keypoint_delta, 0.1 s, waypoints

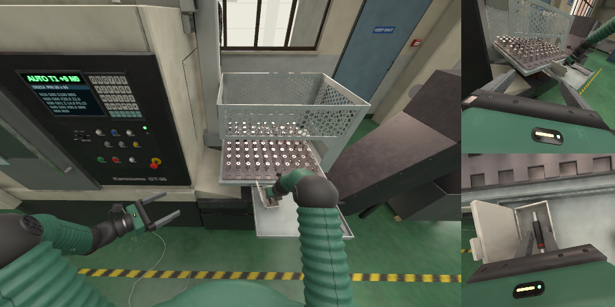R 234 798 498, -4 94 34, 99 0 13, 26. L -257 595 336, 70 28 65, 67 2 -74, 110. Base. Head 0 42. Camera 827, 0 68 74, 100 0 0

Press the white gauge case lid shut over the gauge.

R495432499506500499492500498 L499500499501500501501500501 B500500500 E502502
